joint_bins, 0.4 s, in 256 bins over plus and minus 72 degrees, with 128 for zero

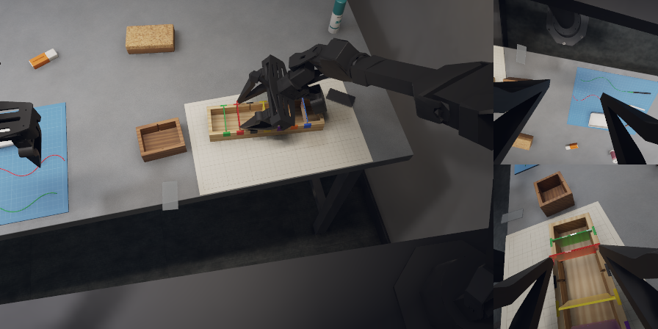R joints 21 32 96 58 48 75, 482 -169 45, 4 69 -73, 100 -5 0, 59. L joints 42 7 89 3 84 40, 345 199 210, -4 -3 -100, 3 100 -3, 66. Camera 25 -102 767, 43 -7 -90, -15 -99 0

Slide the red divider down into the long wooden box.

136 128 117 89 130 168 227 128 128 128 128 128 128 255
